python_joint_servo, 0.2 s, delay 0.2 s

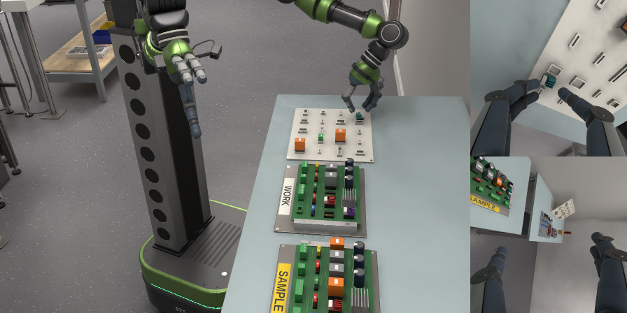R joints 44 6 129 1 -109 -1, 460 -582 374, 67 -62 -41, 30 -28 91, 126, tips 0 -75 146, 12 74 147, -12 74 147. L joints -8 30 48 29 -108 56, 550 115 46, -10 8 -99, -71 -70 1, 28, tips 0 23 145, 12 -22 146, -12 -22 147. Torso joints 809. Base. Camera 952 -1237 787, -45 71 -54, 87 49 -8
right.servo_j([0.770, 0.105, 2.249, 0.011, -1.901, -0.012])
right.gripper.move(0.126)
right.move_thumb(0.000, -0.075, 0.146)
right.move_index(0.012, 0.074, 0.147)
right.move_middle(-0.012, 0.074, 0.147)
left.servo_j([-0.136, 0.519, 0.836, 0.501, -1.878, 0.985])
left.gripper.move(0.028)
left.move_thumb(0.000, 0.023, 0.145)
left.move_index(0.012, -0.022, 0.146)
left.move_middle(-0.012, -0.022, 0.147)
torso.move(0.809)
base.move(0.000, 0.000, 0.000)

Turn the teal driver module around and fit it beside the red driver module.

right.servo_j([0.770, 0.105, 2.249, 0.012, -1.901, -0.011])
left.servo_j([-0.134, 0.529, 0.796, 0.496, -1.851, 0.967])
